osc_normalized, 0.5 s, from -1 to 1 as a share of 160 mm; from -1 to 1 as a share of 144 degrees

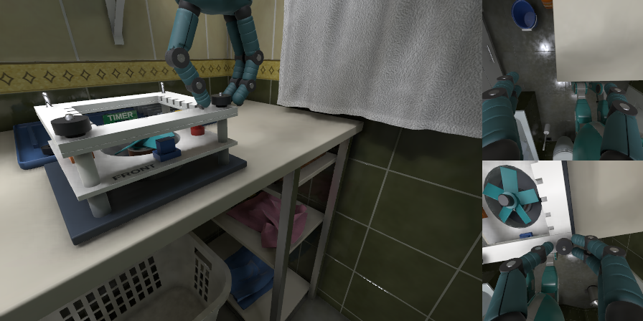R 398 -223 851, -1 0 -100, -5 -100 1, 27, tips 0 -23 145, 12 21 146, -12 22 147. L 382 269 904, 0 0 -100, 0 -100 0, 126, tips 0 75 145, 12 -74 147, -12 -74 147. Base. Head -40 26. Camera 160 -59 895, 69 -58 -44, -64 -77 0

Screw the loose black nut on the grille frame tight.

[-0.010, -0.006, 0.001, 0.003, 0.002, 0.368, 0.55, 0.000, 0.000, 0.000, 0.000, 0.007, 0.004, 0.000, 0.000, 0.000, 0.000, 0.000, 0.000, 0.000, 0.000, 0.000, -1.00, 0.000, 0.000, 0.000, 0.000, 0.000, 0.000, 0.000, 0.000, 0.000, 0.000, 0.000, 0.000, 0.000, 0.000]
